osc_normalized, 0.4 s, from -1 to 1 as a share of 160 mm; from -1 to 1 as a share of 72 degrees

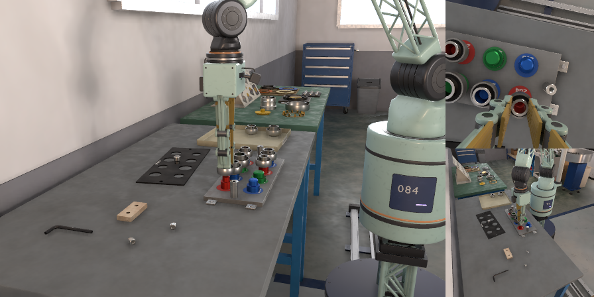R 479 -495 897, 0 0 -100, 100 9 0, 28. Base. Camera 1432 -188 1218, -91 -30 -29, -31 95 -1

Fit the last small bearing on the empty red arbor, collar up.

[0.000, 0.000, -0.091, 0.000, 0.000, 0.000, 1.00, 0.000, 0.000, 0.000]
